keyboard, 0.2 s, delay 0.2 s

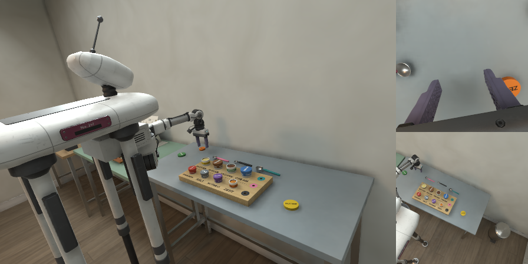R -59 575 1463, 1 100 -1, -74 2 67, 63. Base. Camera 649, -5 31 95, 99 16 0

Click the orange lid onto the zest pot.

> a5 f8 w33
